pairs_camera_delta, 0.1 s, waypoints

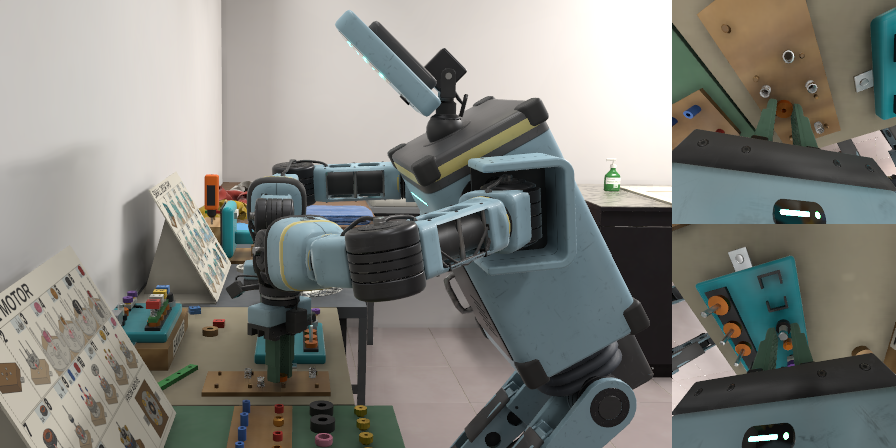R -119 192 1558, -2 99 16, -100 -2 -4, 20. L -93 247 1363, -2 99 16, 58 -12 80, 22. Base. Camera 1297, 2 -99 -16

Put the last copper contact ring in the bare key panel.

R: position x=-2 y=-32 z=-3 rotation rx=+0.0 ry=+0.5 rz=+0.0 | L: position x=+3 y=-32 z=+6 rotation rx=+0.0 ry=+0.9 rz=+0.2 grip=-9 | base forward=+0 left=+0 turn_left=+0.0
